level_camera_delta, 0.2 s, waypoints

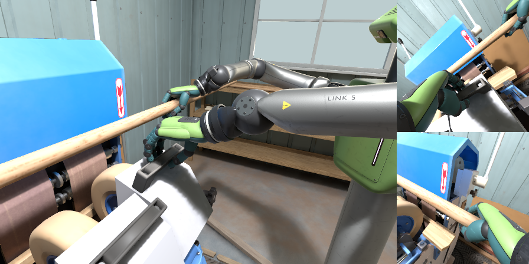R -87 242 741, -33 86 -39, -94 -28 18, 0, tips 19 52 119, 23 61 123, 6 34 98, -10 27 83, -21 38 101. L -59 240 446, -37 92 16, 83 40 -38, 20, tips 15 -32 123, 21 -66 126, 4 -67 126, -13 -67 122, -28 -63 109. Camera 1422, 2 37 93, 100 -4 0

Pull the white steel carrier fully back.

R501495499495500502500t501523485i500489497m500495493r500496493l502499499 L524512489504499506485t503474489i499521493m500511496r501507498l500503500
